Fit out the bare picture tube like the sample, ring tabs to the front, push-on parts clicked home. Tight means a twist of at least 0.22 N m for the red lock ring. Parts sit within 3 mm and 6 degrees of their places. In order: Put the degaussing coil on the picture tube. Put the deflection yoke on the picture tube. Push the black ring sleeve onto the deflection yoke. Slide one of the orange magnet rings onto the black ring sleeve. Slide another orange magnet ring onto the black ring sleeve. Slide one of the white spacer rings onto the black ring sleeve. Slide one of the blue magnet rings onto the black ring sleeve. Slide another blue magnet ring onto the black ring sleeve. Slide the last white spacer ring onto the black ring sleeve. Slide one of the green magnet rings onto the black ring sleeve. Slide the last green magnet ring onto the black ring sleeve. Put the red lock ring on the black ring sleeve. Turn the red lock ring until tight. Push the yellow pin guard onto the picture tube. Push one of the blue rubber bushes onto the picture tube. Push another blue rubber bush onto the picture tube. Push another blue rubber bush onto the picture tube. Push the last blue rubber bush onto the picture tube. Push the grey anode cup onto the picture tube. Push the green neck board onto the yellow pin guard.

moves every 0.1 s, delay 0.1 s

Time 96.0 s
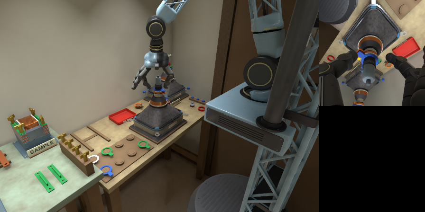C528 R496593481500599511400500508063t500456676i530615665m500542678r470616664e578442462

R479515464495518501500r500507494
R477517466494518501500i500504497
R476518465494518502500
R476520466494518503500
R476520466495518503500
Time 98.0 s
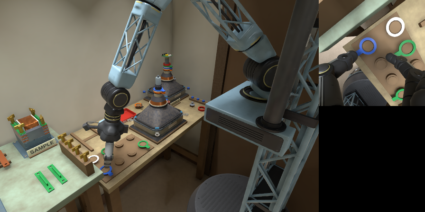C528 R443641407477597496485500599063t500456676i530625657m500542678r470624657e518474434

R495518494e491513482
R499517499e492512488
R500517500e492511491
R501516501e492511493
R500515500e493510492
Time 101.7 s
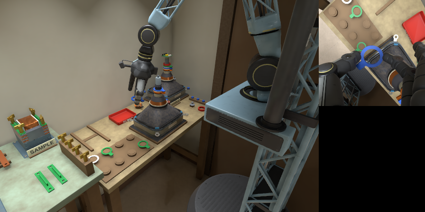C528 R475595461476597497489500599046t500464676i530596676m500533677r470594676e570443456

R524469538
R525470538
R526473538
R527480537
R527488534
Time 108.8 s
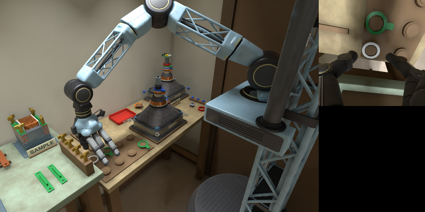C528 R424644421501600500583499444063t500456676i530624657m500542678r470622659e499510479

Re499502500
hold
R501499500
R501501500
R501507501
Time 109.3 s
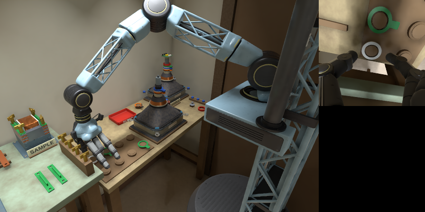C528 R423647420500600500585500447063t500456676i530624657m500542678r470622659e498512478

R500514501
R500516500
R500513500
R501507500
hold
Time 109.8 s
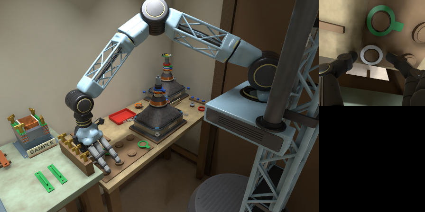C528 R423653421500600500585500447063t500456676i530624657m500542678r470622659e496516478

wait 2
Rt500501500m500499500r500503497
Rt500505500m500495500
Rt500508500m500492500
Rt500501500m500499500r500503497
Rt500504499i500497502m500494499r500501499
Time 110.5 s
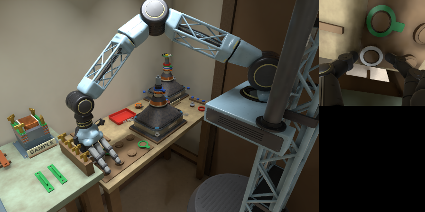C528 R423654421500600500585500447056t500459676i530624657m500538678r470622660e496516478

Rt500501500i500501499m500499500r500503497
Rt500504500i500501499m500496500
Rt500504501m500496501
Rt500504500
Rt500501500m500498500
Rt500503499i500495504m500493498r500501499
Rt500505499i500493506m500492498r500496503
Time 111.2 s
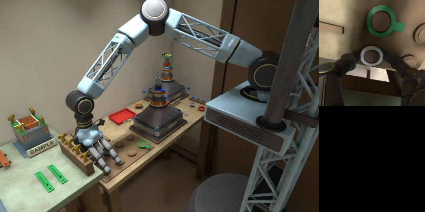C528 R423654421500600500585500447047t500463676i530624658m500534678r470620661e496516478

Rt500507499i500492506m500490498r500493506
R500498500i500492506m500491498r500493505
R500495500i500492506r500495503
R501489501500501500500i500492505r500496503
R503482504i500492505r500493504
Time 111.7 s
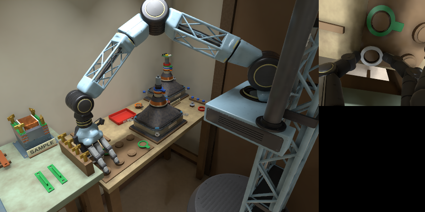C528 R423652421500600500585500447046t500464676i530611667m500533678r470610669e497514478

R510475510500504500500i500492505r500493504
R518469518500507500500i500492505r500497502
R524465524500509500500i500492504r500496502
R528464528500511500500i500491504r500496502
R529465529500512499500i500493504r500497501e533464520
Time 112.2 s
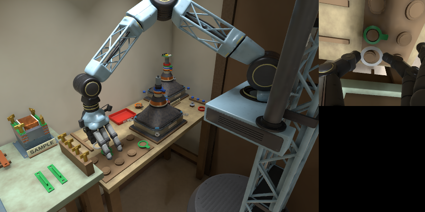C528 R433635431499600500577501436046t500464676i530599674m500533678r470602673e509497484

R529465530500511499500r500497501
R530466530500511499500r500496501
R530465529500512499500r500495502
R530466530500512499500r500496502
R530466531500511499500
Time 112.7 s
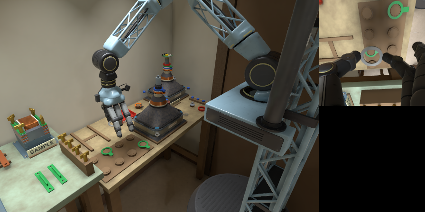C528 R450617446499600500561501421046t500464676i530595677m500533678r470596675e530477492

R530466531500511499500
R530467531500512499500
R530467530500512499500
R531467531500512499500
R531467531500512499500
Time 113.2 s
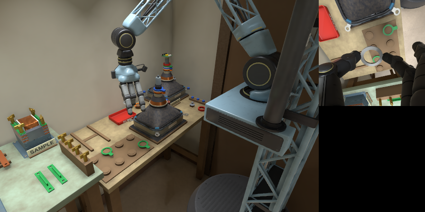C528 R465600461499600500544501410046t500464676i530595677m500533678r470595676e550463492

R530468531500512499500
R530468531500512499500e545479490
R531468531500512499500
R531471531500512499500
R530474530500511499500
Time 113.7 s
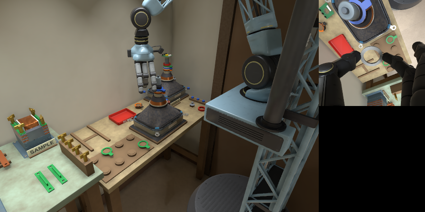C528 R482583477499600500523501403046t500464676i530595677m500533678r470595676e576450486

R530480530500511499500
R530487530500511499500
R525501523500509499500
R516514515500505500500
R507524508500502500500
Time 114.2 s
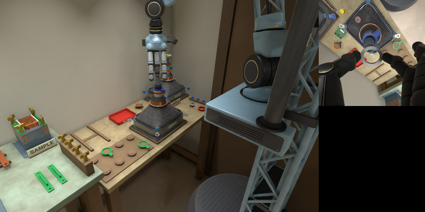C528 R498579492499600500504500400046t500464676i530595677m500533678r470595676e591443474

R503530503
R500528500
R500523499
R501513499
hold
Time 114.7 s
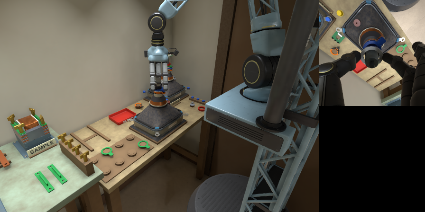C528 R499591492500600500504500400046t500464676i530595677m500533678r470595676e586446483

R500500500
hold
Ri500500499m500490498
R500500501t500511497i500503498m500483495r500503499
R500501501t500514496i500502499m500479494r500502499
R500503501i500501500r500500499
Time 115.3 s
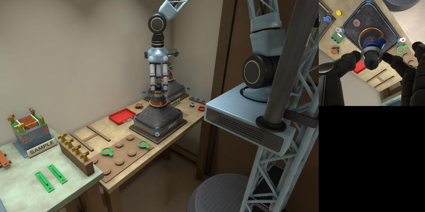C528 R498592493500600500504500400045t500464676i530596676m500532678r470597676e586447484

R500506500t500514496m500479494r500498500
R500509499i500498501
R500511499
R501511500
R501511500
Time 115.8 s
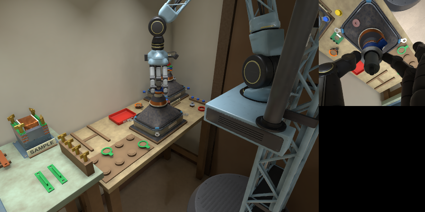C528 R498595492500600500504500400044t500465675i530595676m500533678r470595676e584448486

R500507500
hold
hold
hold
Rt500512497m500481495
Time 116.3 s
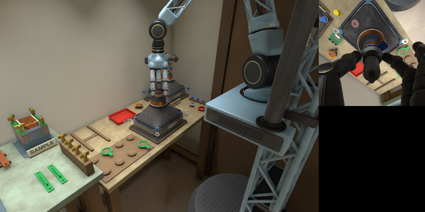C528 R498598493500600500504500400044t500465675i530595676m500533678r470595676e582449488

R500499500t500505499m500492498
Rt500499500m500500501
Rm500501500
Rt500499500
R500498500t500499500m500500499
R499490500t500498500i500502499m500502500r500502499
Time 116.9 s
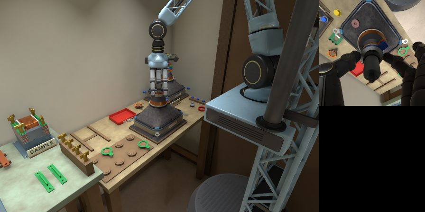C528 R498598493500600500504500400048t500463675i530595676m500535678r470595676e582449488

R495483500t500493500i500508496m500506500r500508496
R484490500500500499500t500491500i500517491m500508500r500515492
R473503498t500494500i500517490m500506500r500522487
R468515491500500498500i500516489m500503500r500518488
R471522480500500497500i500512491r500514490
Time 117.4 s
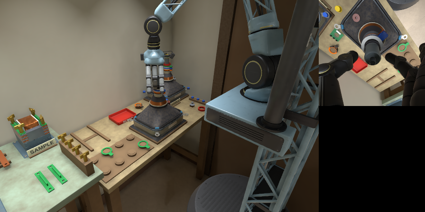C528 R492595492501600500503500400062t500456675i530609669m500542678r470609669e579450489

R477529469501500496500i500511491r500508493
R484533462501500496500r500505496
R490534458501500497500r500503498
R493534457500501498500i500502498
R493535457500501498500
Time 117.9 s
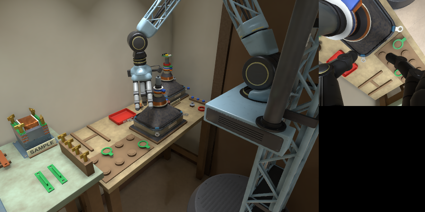C528 R481610476508600501503500400063t500456675i530623658m500542678r470624657e556461494

R494535457500501498500
R496536458500501498500
R497538461500501499500e461524490
R499541467e463525490
R501542475499501500500e466524488
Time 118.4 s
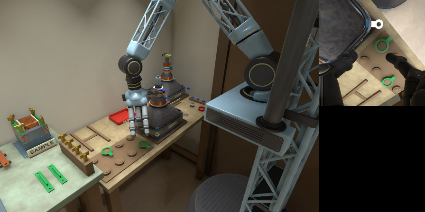C528 R477630453512599501501501400063t500456675i530624657m500542678r470624657e533473488

R502536485e474520490
R502527494e482515495
R501514499e491508498
Re498502500
hold
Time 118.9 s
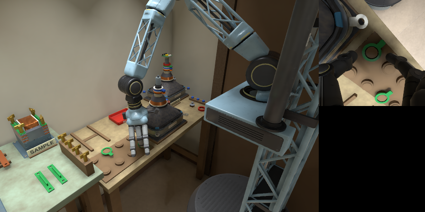C528 R478647446513599500500500400063t500456675i530624657m500542678r470624657e520482484

hold
hold
hold
R500508500
R500515500
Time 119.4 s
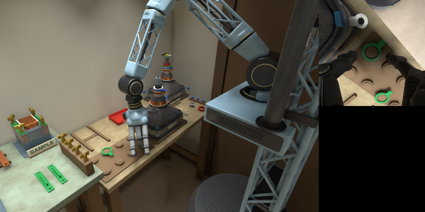C528 R478648446512599500500500400063t500456675i530624657m500542678r470624657e520483484

R500517500
R500513500
R500508500
hold
hold
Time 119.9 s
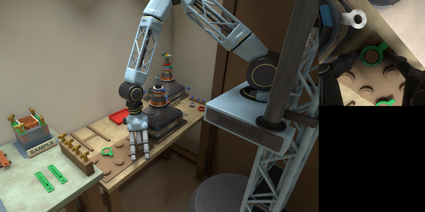C528 R477654446512599500500500400063t500456675i530624657m500542678r470624657e516487484

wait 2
Rt500503500m500497500
Rt500507500m500493500
Rt500510500m500490500
Rt500502500i500499501m500496499
Rt500505499i500495504m500492498r500496503
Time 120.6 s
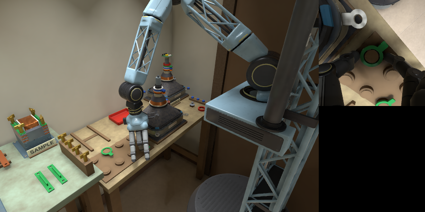C528 R477654446512599500500500400050t500462676i530624657m500535678r470624657e516487484

Rt500506499i500493506m500491498r500492507
R501499500i500492506r500492506
R500497500i500492506r500492506
R500492501t500506499i500492506m500492499r500492506
R500485501i500492505r500492505
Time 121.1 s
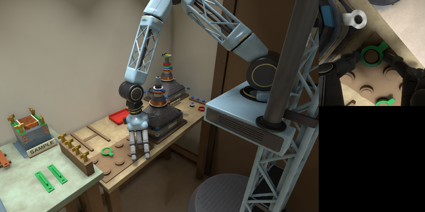C528 R477653446512599500500500400046t500464675i530615664m500533677r470615665e516487483

R501474503i500492505r500492505
R502463507i500492505r500492505
R503455513i500492505r500492505
R504452518i500492504r500492505
R504451522500499500500i500492504r500495503
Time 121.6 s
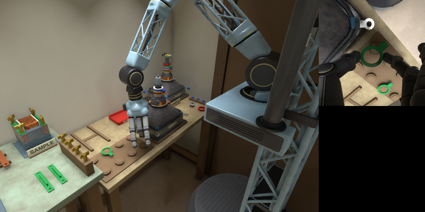C528 R478635450512599500500500400046t500464675i530603672m500533678r470603673e528476486

R505451525i500493504
R505451526500499499500
R505451526
R505452527e540480503
R506452528500499499500
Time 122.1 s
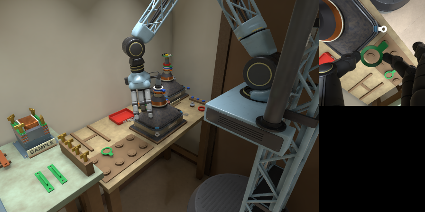C528 R481609463511599500502500400046t500464675i530595676m500533678r470599675e551461489

R506453529
R507453529
R510455530
R514458532
R520467532
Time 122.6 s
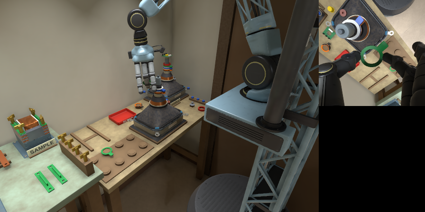C528 R486583479512599500503500400046t500464675i530595677m500533678r470599675e572451485

R525478532
R524493527
R518509518
R510522510
R504530504
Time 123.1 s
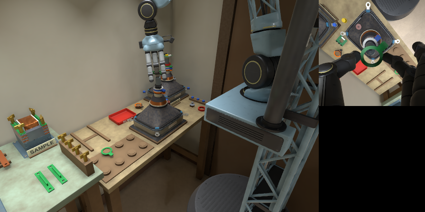C528 R498579492512599500503500400046t500464675i530595677m500533678r470599675e584445479

R501530501
R499526500
R500517500
R501507500
hold
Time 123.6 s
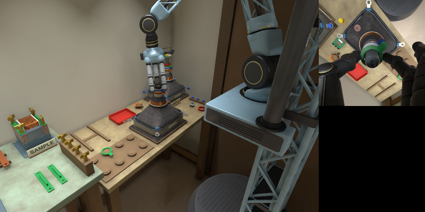C528 R498592493513599500503500400046t500464675i530595677m500533678r470599675e579450487

hold
R500500500
R500500499500499499500t500509498i500503498m500485496r500502499
R499501499499499497500t500514497m500477493
R499503500499499497500t500515497i500501499m500477493r500501499
R500505500t500516496m500476492
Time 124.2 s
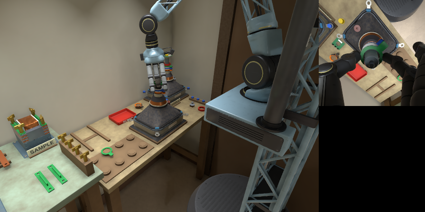C528 R498592492515599500504499400045t500464675i530597675m500532678r470601674e577451489

R500506500i500498501r500499500
R500509500r500497501
R500510500
R501509500m500477493r500496502
R501506500
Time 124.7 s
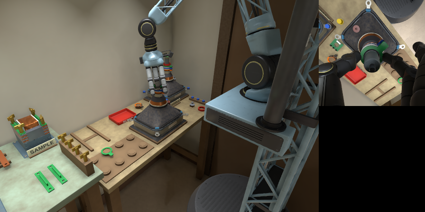C528 R498596492516599500504499400044t500465675i530595676m500532677r470598675e575452491

R500503500
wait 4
R500500500t500507498m500488497
R500499500t500500501m500499500
Rt500499500m500501500
hold
